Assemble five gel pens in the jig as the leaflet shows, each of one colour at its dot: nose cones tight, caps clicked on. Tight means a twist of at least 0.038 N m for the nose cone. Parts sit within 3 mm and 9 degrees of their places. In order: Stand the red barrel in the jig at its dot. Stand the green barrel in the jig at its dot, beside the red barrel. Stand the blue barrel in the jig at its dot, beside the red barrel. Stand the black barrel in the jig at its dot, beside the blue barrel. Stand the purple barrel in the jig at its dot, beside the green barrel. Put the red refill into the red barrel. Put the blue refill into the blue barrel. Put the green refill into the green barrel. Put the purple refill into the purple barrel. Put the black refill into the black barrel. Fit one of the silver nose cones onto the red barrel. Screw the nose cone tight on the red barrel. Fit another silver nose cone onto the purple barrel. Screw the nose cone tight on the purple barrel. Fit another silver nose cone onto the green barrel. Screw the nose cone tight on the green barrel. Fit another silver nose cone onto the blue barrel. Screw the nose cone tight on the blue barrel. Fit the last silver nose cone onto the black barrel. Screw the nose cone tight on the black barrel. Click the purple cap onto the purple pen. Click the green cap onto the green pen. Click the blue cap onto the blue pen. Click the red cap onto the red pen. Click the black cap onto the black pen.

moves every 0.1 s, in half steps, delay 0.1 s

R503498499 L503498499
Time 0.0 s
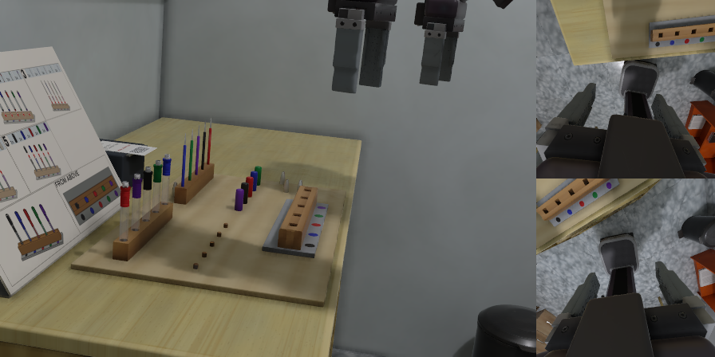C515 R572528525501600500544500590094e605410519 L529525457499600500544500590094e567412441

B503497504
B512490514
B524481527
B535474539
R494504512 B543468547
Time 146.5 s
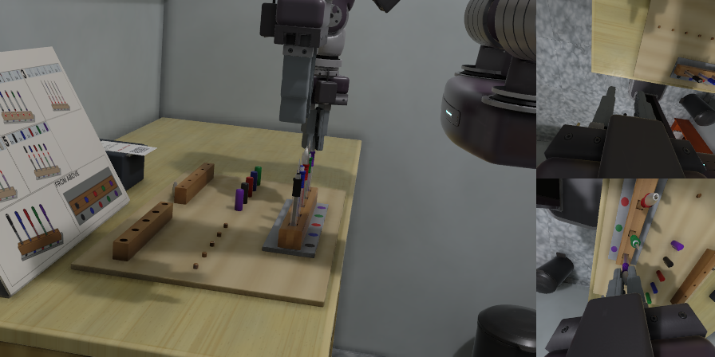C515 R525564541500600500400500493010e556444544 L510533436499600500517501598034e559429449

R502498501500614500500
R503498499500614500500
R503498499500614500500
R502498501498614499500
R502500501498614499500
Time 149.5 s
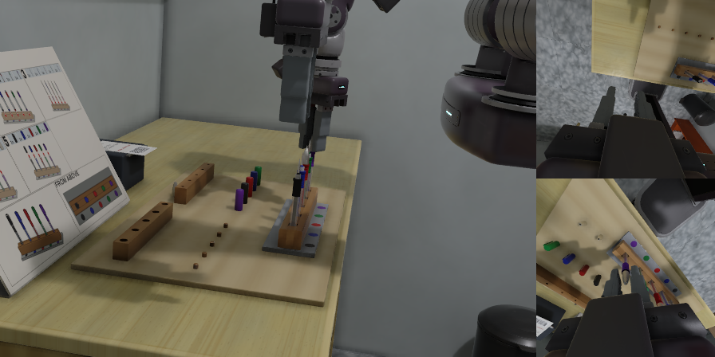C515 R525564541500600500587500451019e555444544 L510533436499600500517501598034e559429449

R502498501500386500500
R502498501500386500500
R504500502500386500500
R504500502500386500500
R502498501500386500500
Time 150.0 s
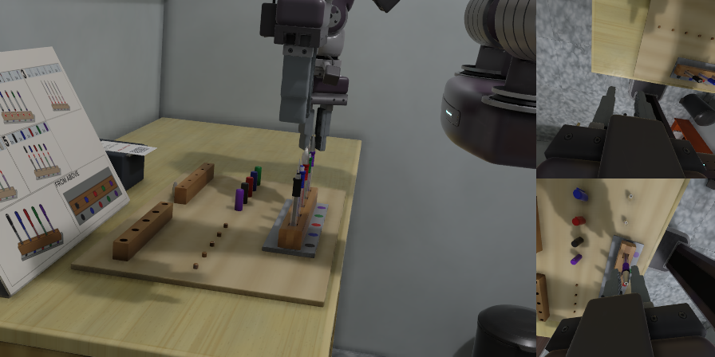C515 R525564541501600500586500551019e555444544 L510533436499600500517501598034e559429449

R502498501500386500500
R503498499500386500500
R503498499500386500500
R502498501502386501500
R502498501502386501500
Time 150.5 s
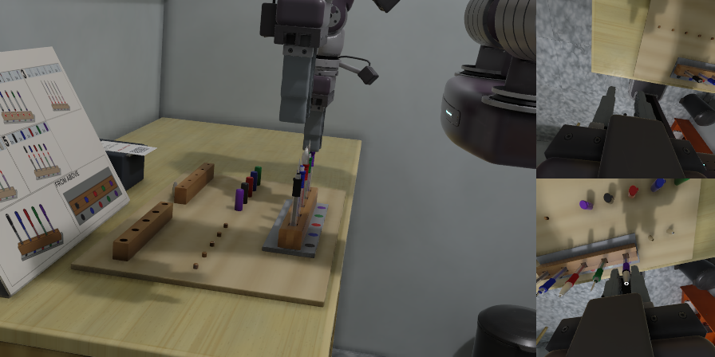C515 R525564541501600500500500600019e555444544 L510533436499600500517501598034e559429449

R502498501500386500500
R502500501500386500500
R504500502500386500500
R504498502500386500500
R502498501500386500500
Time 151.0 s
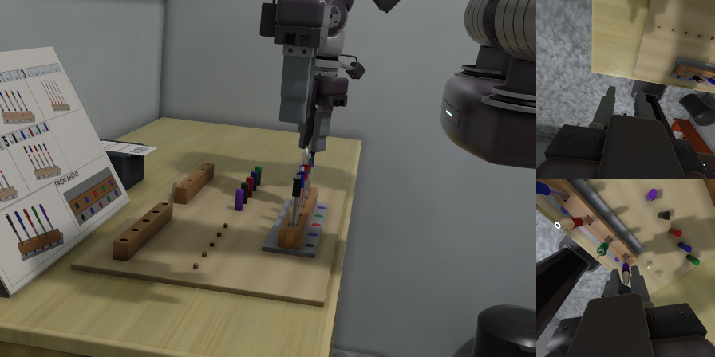C515 R525564541501600500414501551019e555444544 L510533436499600500517501598034e559429449

R502498501500386500500
R502498501499386502500
R502498501499386502500
R502498501502386501500
R503498499502386501500
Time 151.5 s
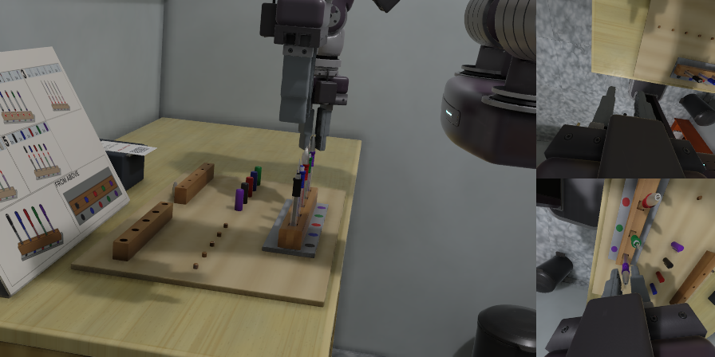C515 R525564541501600500413500451019e555444544 L510533436499600500517501598034e559429449

R503500499500386500500
R502500501500386500500
R502498501499394502500
R502498501499432502500
hold
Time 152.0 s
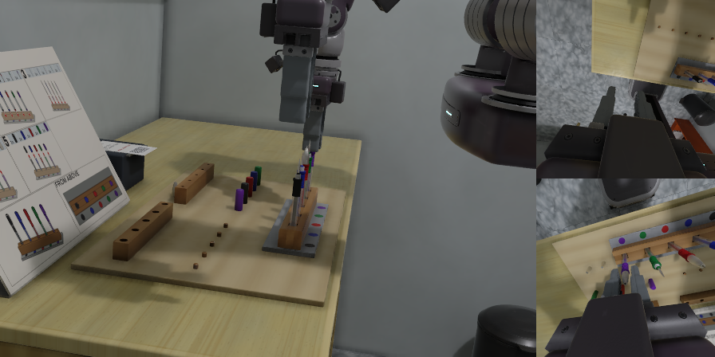C515 R525564541500600500486500401019e555444544 L510533436499600500517501598034e559429449

hold
hold
R504498502500546500481
R504498502500592500500
R502498501500614500500
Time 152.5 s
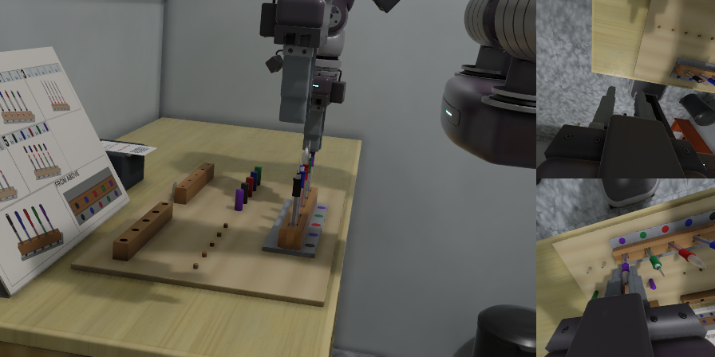C515 R525564541500600500457500410010e555444544 L510533436499600500517501598034e559429449

R503498499500614500500
R503498499500614500500
R502498501500614500500
R502498501498614499500
R502500501498614499500
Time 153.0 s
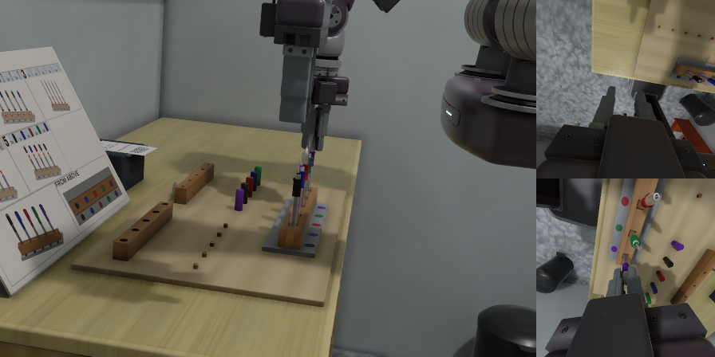C515 R525564541500600500400500493010e555444544 L510533436499600500517501598034e559429449

R503500499500614500500
R503498499500614500500
R503498499500614500500
R502498501498614499500
R502498501497614501500
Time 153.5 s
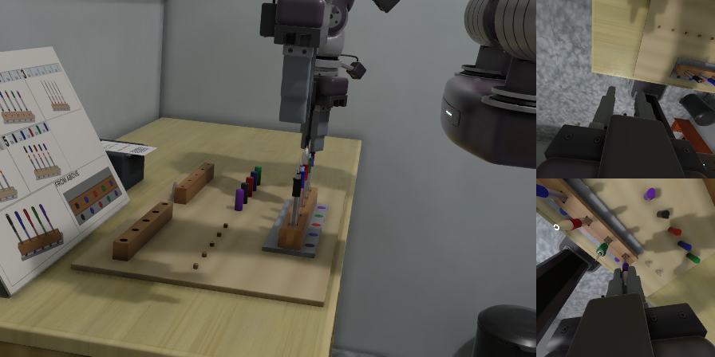C515 R525564541501600500443500582010e555444544 L510533436499600500517501598034e559429449

R502498501499614502500
R503498499500614500500
R503498499498614499500
R502498501497614501500
R502498501499614502500
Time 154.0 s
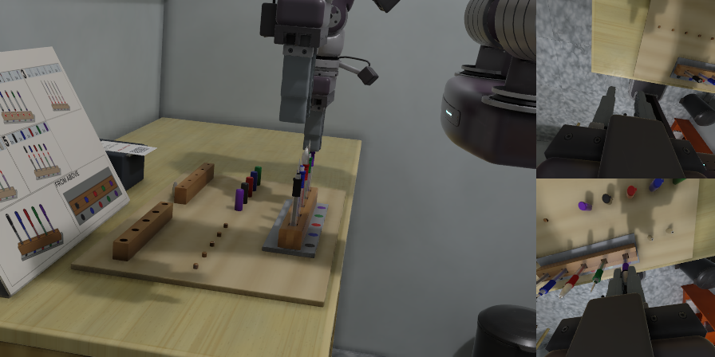C515 R525564541500600500543500590010e555444544 L510533436499600500517501598034e559429449

R503498499500612500500
R503498499500614500500
R502500501500614500500
R502500501499614502500
R502498501499612502500
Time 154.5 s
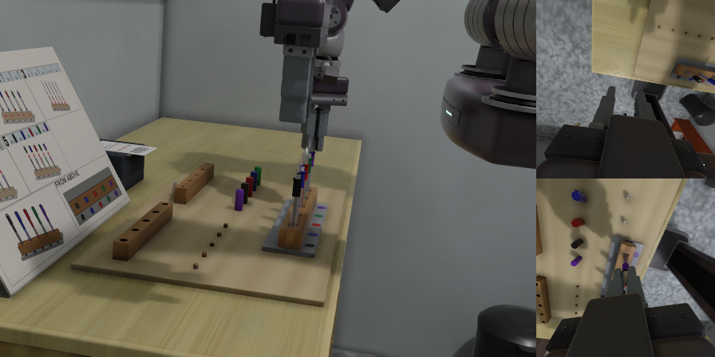C515 R525564541501600500600499508010e555444544 L510533436499600500517501598034e559429449

R502498501499612502500
R502498501500614500500
R503498499500614500500
R503498499499614502500
R502498501499606502500
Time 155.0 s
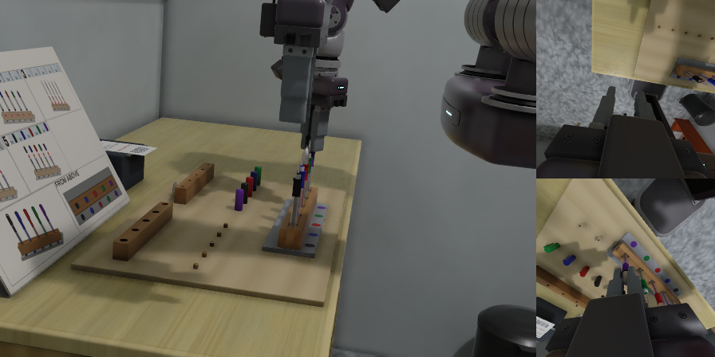C515 R525564541500600500558500418010e555444544 L510533436500600500517501598034e559429449

R502498501500568500500
hold
R502498501500504500500
hold
hold
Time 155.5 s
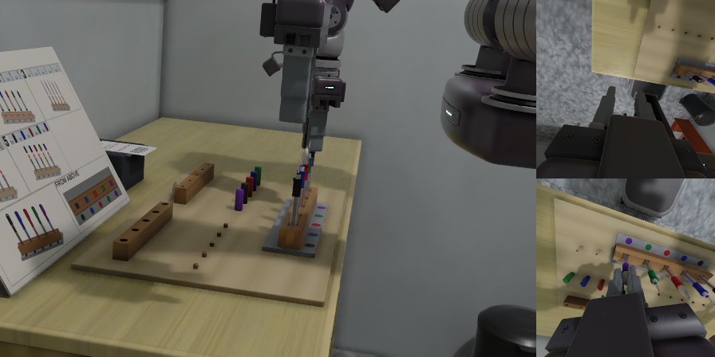C515 R525564541501600500531500405010e555444544 L510533436499600500517501598034e559429449

R503498499499454502510
R503498499499408502509
R502500501500386500500
R502500501500386500500
R502498501500386500500
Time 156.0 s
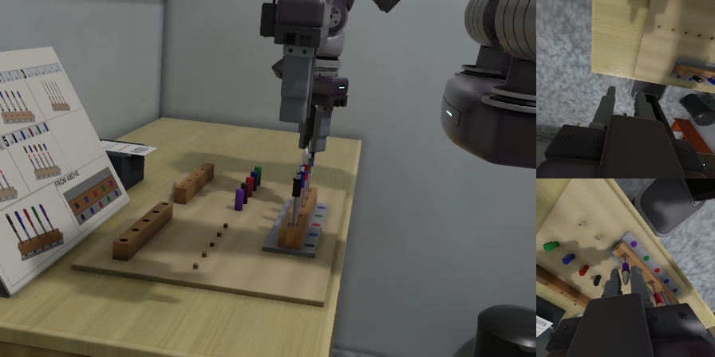C515 R525564541501600500587499451019e555444544 L510533436499600500517501598034e559429449

R504498502500386500500
R504498502500386500500
R502498501500386500500
R502498501500386500500
R502500501500386500500
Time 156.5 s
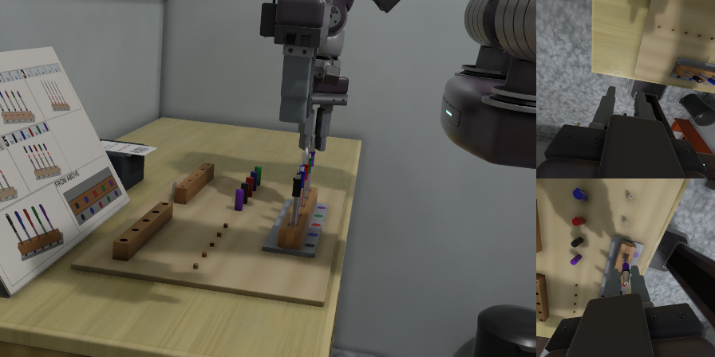C515 R525564541501600500586499550019e555444544 L510533436499600500517501598034e559429449

R503500499500386500500
R503498499499388502500
R502498501499388502500
R504498502502386501500
R504500502502386501500
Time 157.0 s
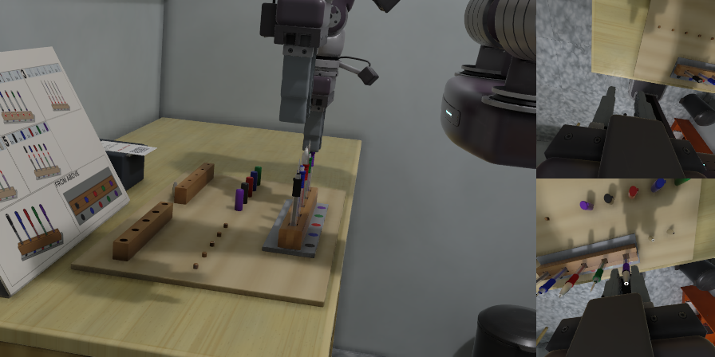C515 R525564541500600500500500600019e555444544 L510533436499600500517501598034e559429449

R502498501500388500500
R502498501500388500500
R502498501502386501500
R502500501502384501500
R502498501500386500500
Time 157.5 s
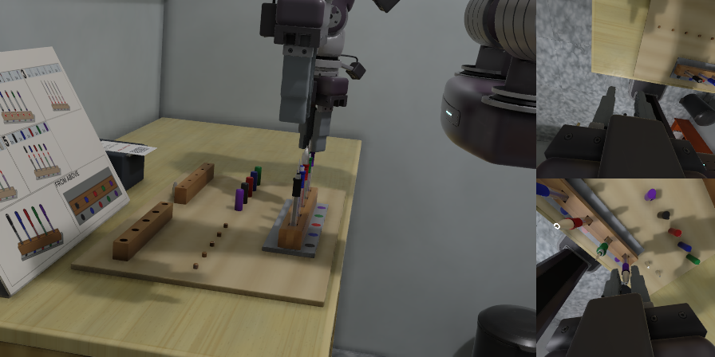C515 R525564541500600500414500551019e555444544 L510533436499600500517501598034e559429449

R502498501500386500500
R502498501500386500500
R503500499502386501500
R504500500502394501500
R504498502500432500500
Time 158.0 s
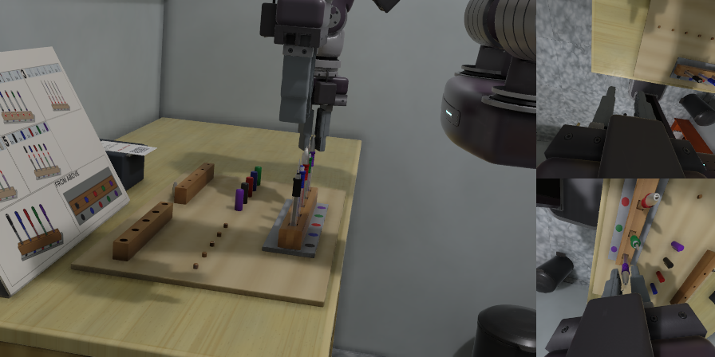C515 R525564541500600500411501453019e555444544 L510533436499600500517501598034e559429449

hold
R502498501
R503500499499500502500
hold
R502498501500500500500
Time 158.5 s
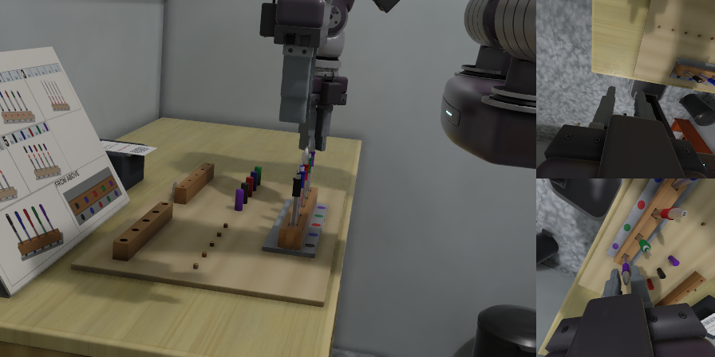C515 R525564541500600500418500443019e555444544 L510533436499600500517501598034e559429449

hold
hold
R502498501500546500481
R502498501500592500500
R502498501500612500500
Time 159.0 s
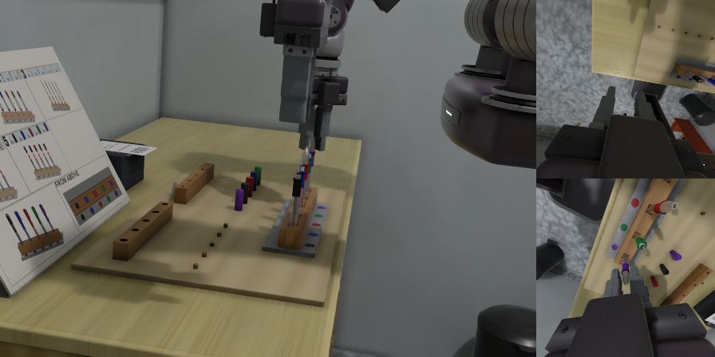C515 R525564541500600500404500473010e555444544 L510533436499600500517501598034e559429449

R503500499500614500500
R503500499500616500500
R504500502500614500500
R504498502498612499500
R502498501498614499500
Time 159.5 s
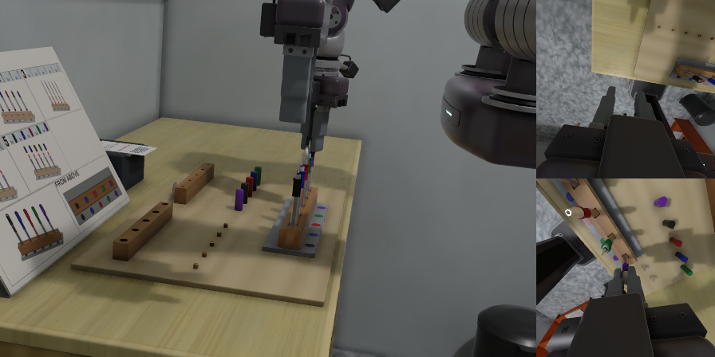C515 R525564541500600500428500569010e555444544 L510533436499600500517501598034e559429449

R503500499500614500500
R503500499500614500500
R503498499500612500500
R502498501497612501500
R502500501497614501500
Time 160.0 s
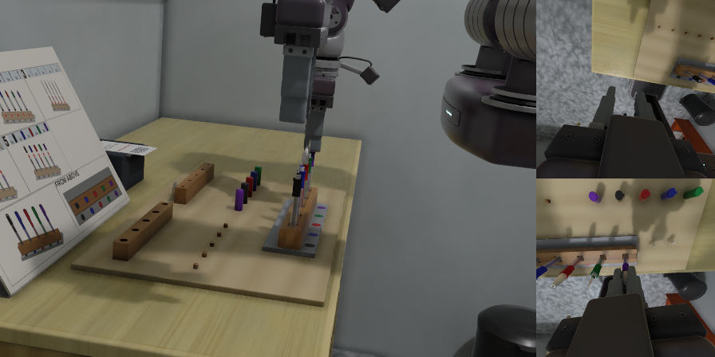C515 R525564541500600500522500597010e555444544 L510533436499600500517501598034e559429449

R502500501500614500500
R503498499500614500500
R503498499499610502500
R502498501499586502500
R502498501498560499500
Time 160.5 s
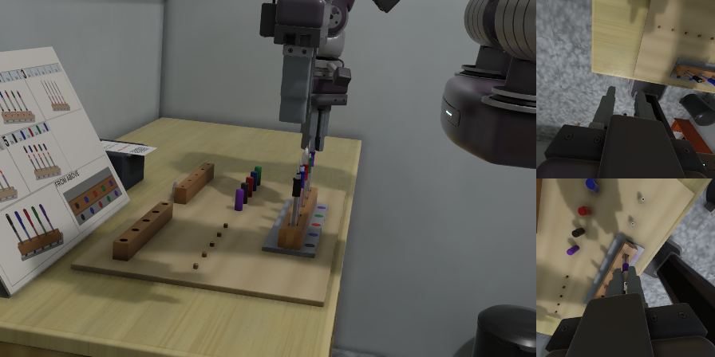C515 R525564541500600500593500537010e555444544 L510533436500600500517501598034e559429449

R502498501498548499500
R502498501500546500500
R503498499499546502500
R503498499499546502500
R502498501500546500500
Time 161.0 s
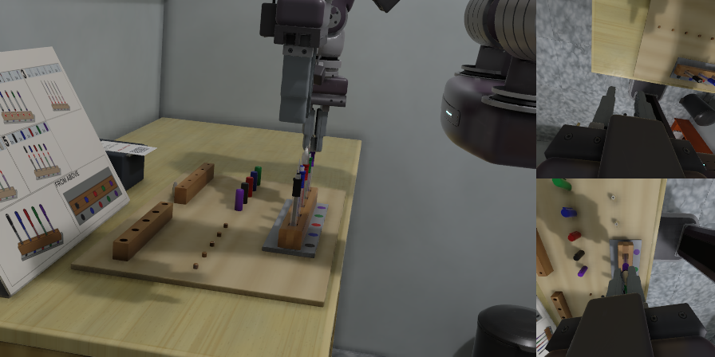C515 R525564541500600500600500494010e555444544 L510533436499600500517501598034e559429449

R502498501500544500500
R502500501500544500500
R503500499500544500500
R503498499500546500500
R502498501499546502500
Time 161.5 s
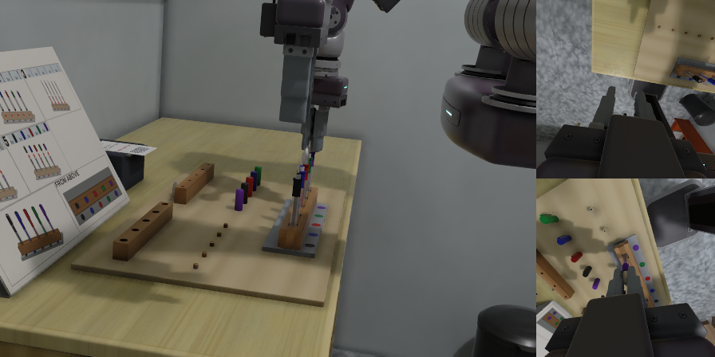C515 R525564541501600500589499455010e555444544 L510533436499600500517501598034e559429449

R502498501499546502500
R502498501500544500500
R502498501500544500500
R502498501500544500500
R502498501500534500500
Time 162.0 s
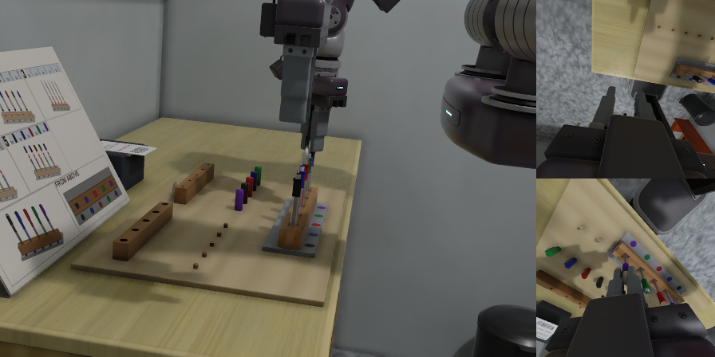C515 R525564541501600500563500423010e555444544 L510533436499600500517501598034e559429449

R503498499500522500500
R502498501500496500500
hold
hold
hold
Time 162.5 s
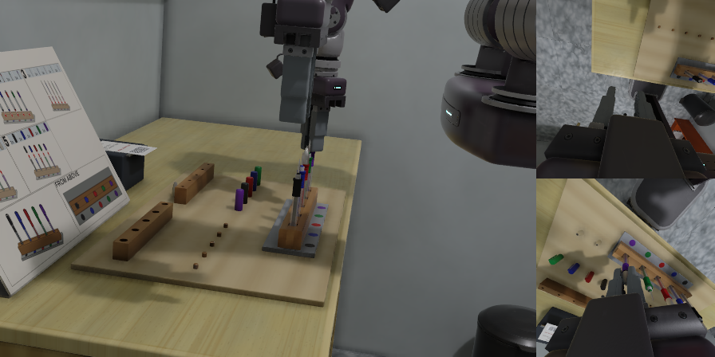C515 R525564541501600500561499421010e555444544 L510533436499600500517501598034e559429449

hold
R502498501500500500524
hold
hold
hold
R504500500500494500500
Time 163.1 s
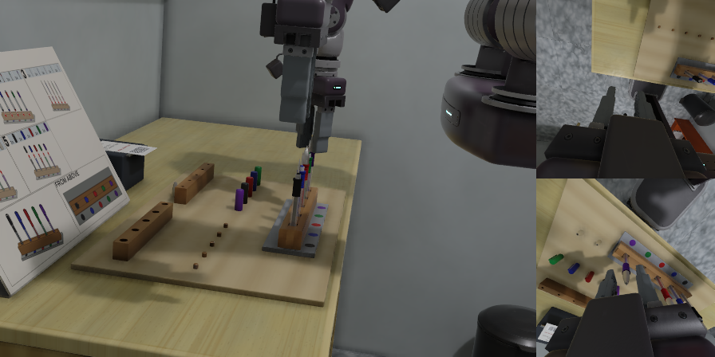C515 R525564541501600500561499421034e555444544 L510533436499600500517501598034e559429449

R504500500500454500500
R502498501499412502500
R502498501499390502500
R502498501500388500500
R502498501500386500500
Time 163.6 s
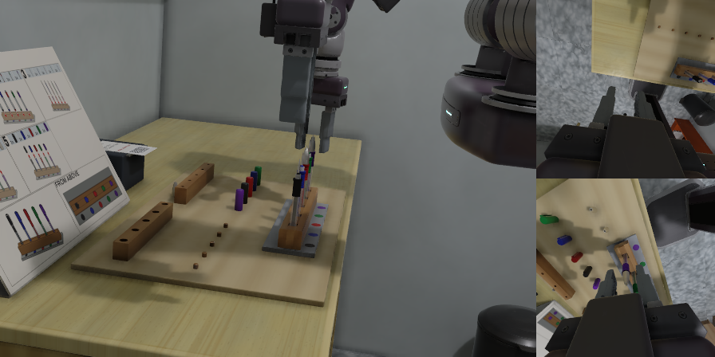C515 R525564541501600500598499482034e555444544 L510533436499600500517501598034e559429449

R502498501500386500500
R504498502500384500500
R502500501500384500500
R502500501500386500500
R503498499500388500500
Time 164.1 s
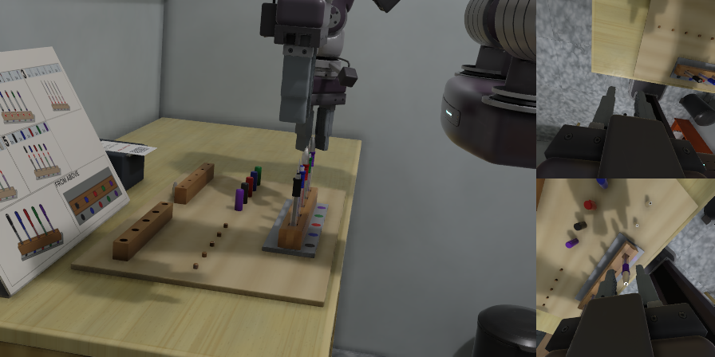C515 R525564541501600500565499576034e555444544 L510533436499600500517501598034e559429449

R503498499500386500500
R502496501500394500500
R504482502500432500500
R504464502500474500500
R503446504
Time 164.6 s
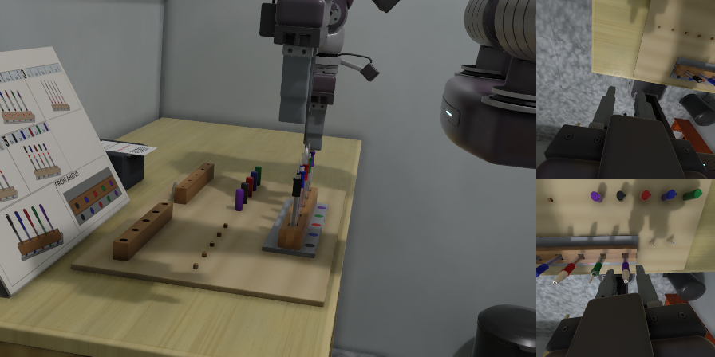C515 R525561541501600500498500600034e557441544 L509533436500600500517501598034e559429449

R503442511
R501462530500496500500
R500492547500486500500
R498520557500476500500
R498540562500466500500
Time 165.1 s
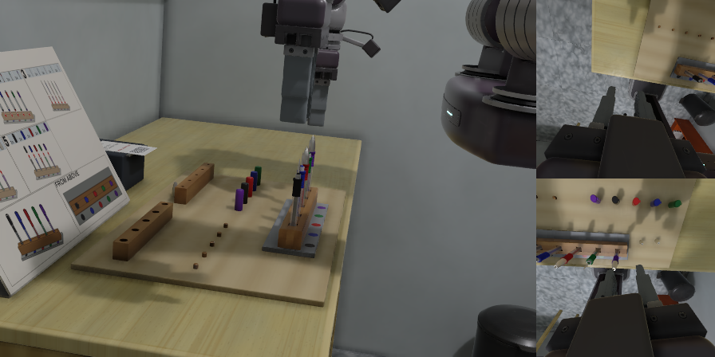C515 R525555549500600499488501599034e561438549 L510532436499600500517500598034e559429449

R500552561502462501500
R499554558502462501500
R499556558502460501500
R499558555502460501500
R500560547502464501500
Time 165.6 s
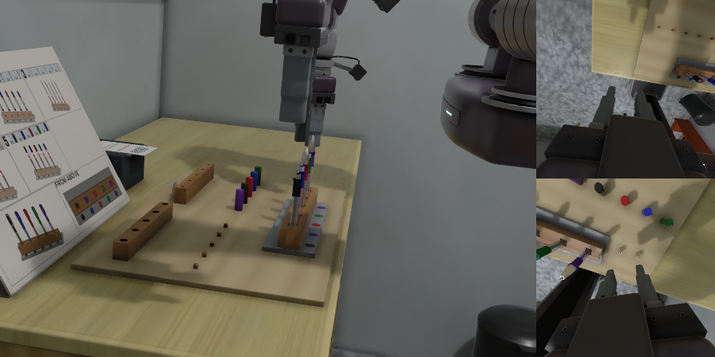C515 R524569564501600499454501589034e552448559 L510533436499600500517501598034e559429449

R501558537502470501500
R501544521502482501500
R503528508
R504514502
hold
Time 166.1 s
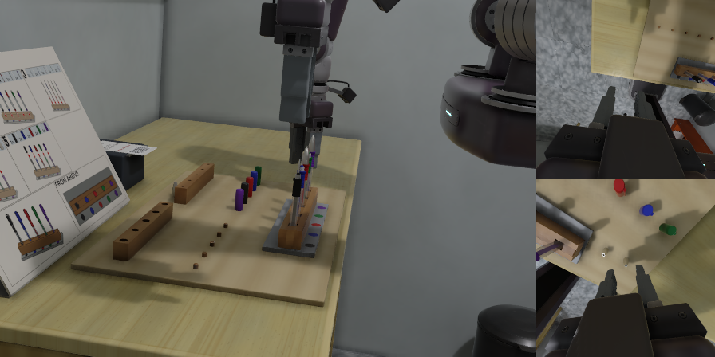C515 R524579569501600499442501582034e547456563 L510533436499600500517501598034e559429449

R500500500
hold
R500502500
R502512501
R502524501
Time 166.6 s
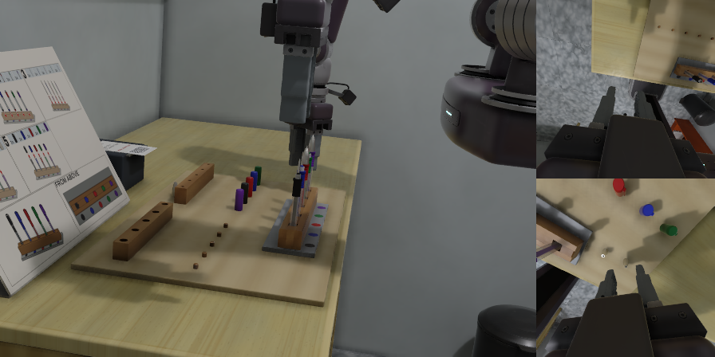C515 R524581569501600500442501582034e546457563 L510532436499600500517501598034e559429449

R500536500
R500542500
R502538501
R502528501
R503518499501500503500
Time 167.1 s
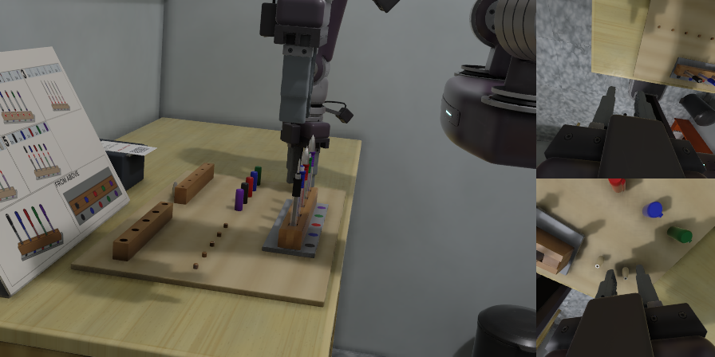C515 R524590569501600500442501582034e542466565 L510533436499600500517501598034e559429449

R503510499
R503504499
hold
hold
R500498500500500500466
hold
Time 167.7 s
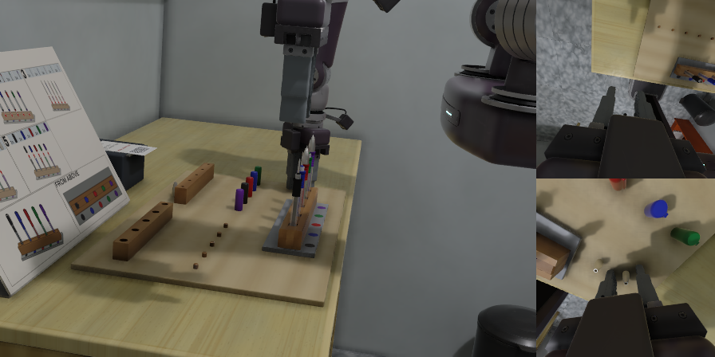C515 R524592569500600500442500582034e541467565 L510533436499600500517501598034e559429449

R502500501
hold
hold
hold
R502482501500498500500
R502462501500492500500
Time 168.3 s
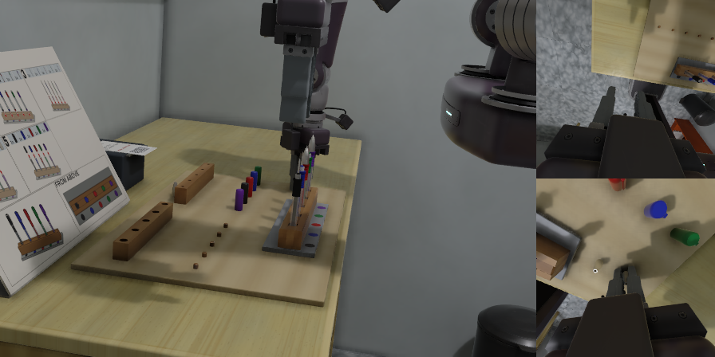C515 R524592569500600500442500582010e542466565 L510533436499600500517501598034e559429449

R503432499500480500500
R503408499500472500500
R503398499500468500500
R504402497499468497500
R502416487499470497500
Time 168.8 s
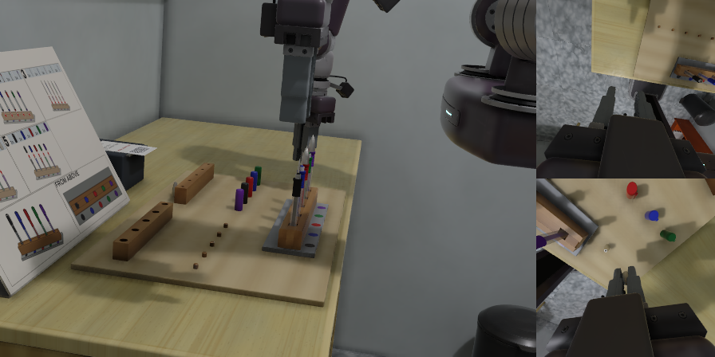C515 R524571569499600500426499567010e553448562 L510532436500600500517501598034e559429449

R499430475499472497500
R501444454500472500500
R501454433500470500500
R500466412498468499500
R501474397498464499500
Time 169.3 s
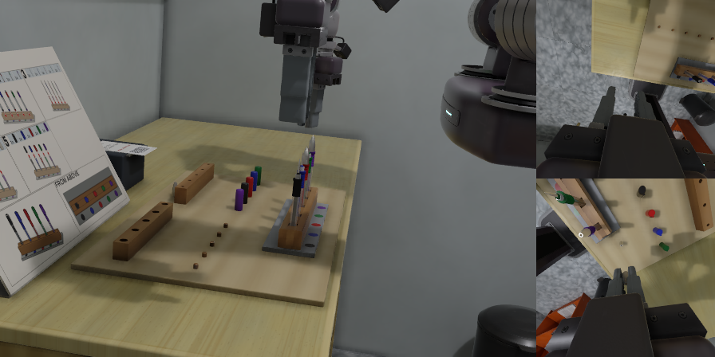C515 R523555558500600501411499546010e561438552 L510532436500600499517501598034e559429449

R501480393498464499500
R500484394498464499500
R500496408498468499500
R502506427496476500500
R502514456496486500500
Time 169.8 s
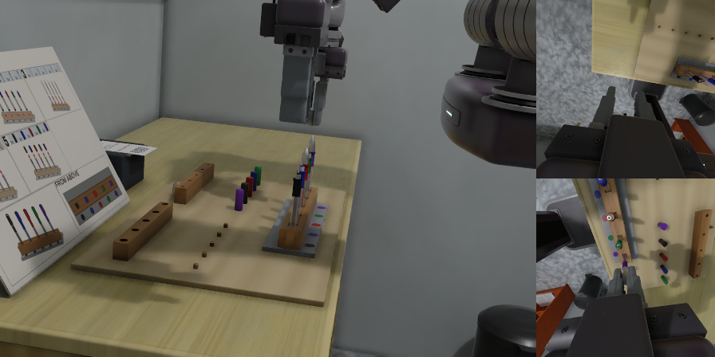C515 R523552532500600501401500517010e562438539 L510533436499600499517501598034e559429449

R501518480
hold
hold
hold
R503500499
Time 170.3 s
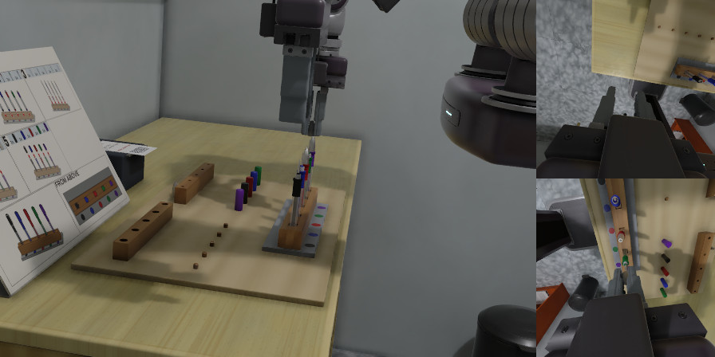C515 R523555528500600500401500513010e560439538 L510533436499600500517501598034e559429449

R503504499
R503508499
R502510501
R502512501
R502510501
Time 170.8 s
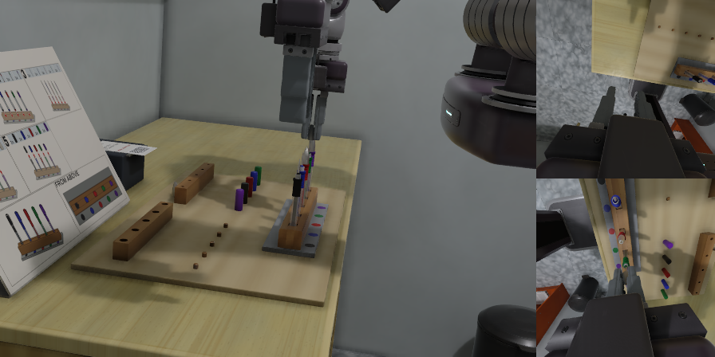C515 R523557528500600500401500513010e559441537 L510533436499600500517501598034e559429449

R502510501
R502510501
R502510501
R502510501
R504510502
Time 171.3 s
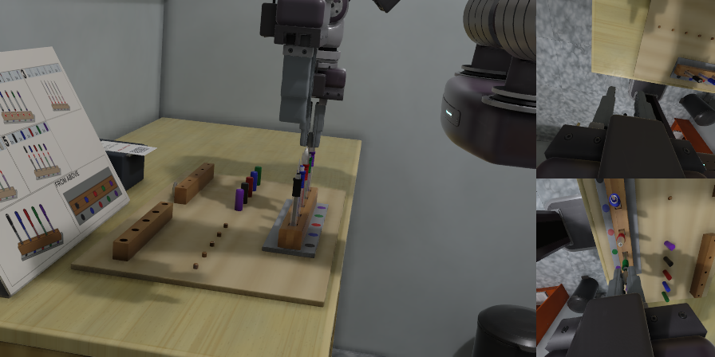C515 R523560528500600500401500513010e557443537 L510533436499600500517501598034e559429449

R504510502
R502510501
R502510501
R502510501
hold
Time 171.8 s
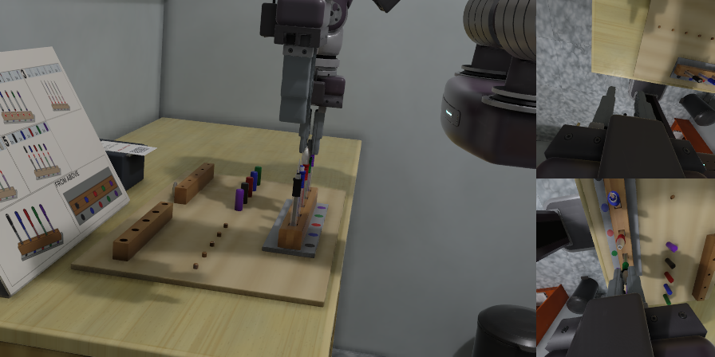C515 R523563528500600500401500513010e555445536 L510533436499600500517501598034e559429449

hold
hold
R502500501500546500500
R502500501500592500500
R502500501500610500500
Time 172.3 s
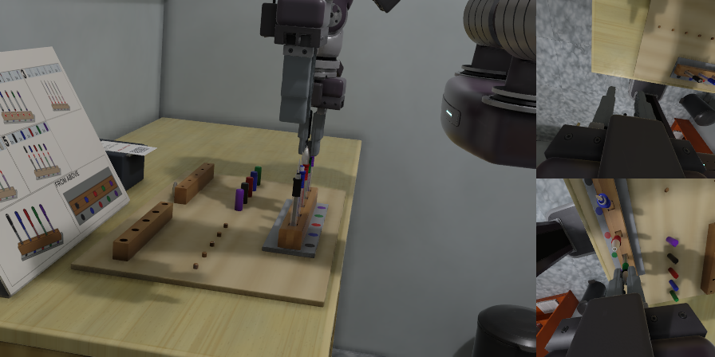C515 R523563528500600500410500543010e555445536 L510533436499600500517501598034e559429449

R502500501500612500500
R502500501500614500500
R502500501498614499500
R502500501497612501500
R502500501499612502500
